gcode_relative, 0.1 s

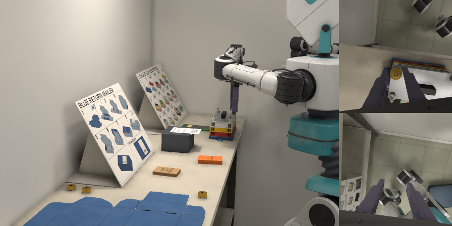R 290 -170 148, 0 0 -100, -81 -58 0, 54. L 519 -34 106, 0 0 -100, -79 61 0, 35. Base. Camera -861 1591 561, 73 -65 -22, -66 -75 1

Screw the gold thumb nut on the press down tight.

T2 G91 G1 X0.0 Y0.0 Z0.0 A0.0 B0.0 C12.3 S35.1
